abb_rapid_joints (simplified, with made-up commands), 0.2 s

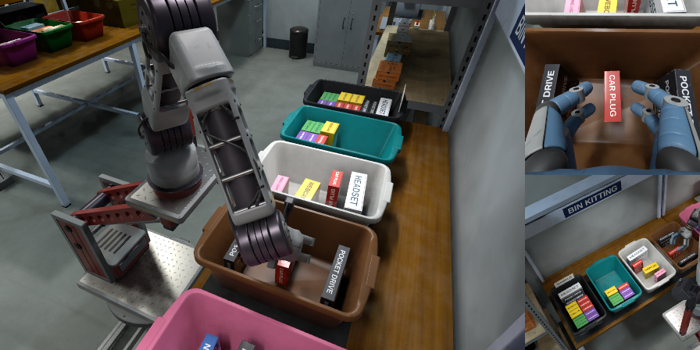R joints 35 32 107 31 69 -57, 694 -151 123, -3 62 -79, 100 6 0, 55, tips 18 -36 147, 18 35 147, -18 36 146, -18 -35 146. Torso joints 448. Base. Camera 836 -614 731, -31 70 -64, 92 40 0
MoveAbsJ [34.8,32.3,107.4,31.3,69.2,-57.0], v10, fine, tool0;
g_MoveTo 54.7;
Set_thumb [18.4,-35.6,146.7];
Set_index [18.4,35.1,146.6];
Set_middle [-18.4,35.7,146.2];
Set_ring [-18.4,-35.3,146.2];
Set_torso [448.3];
Set_base [0.0,0.0,0.0];

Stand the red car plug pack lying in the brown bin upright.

MoveAbsJ [34.7,32.8,107.4,31.3,68.7,-57.6], v30, fine, tool0;
g_MoveTo 54.9;
Set_index [18.4,35.2,146.6];
Set_middle [-18.4,35.1,146.3];
Set_ring [-18.4,-35.7,146.3];
Set_base [0.1,-0.2,0.0];
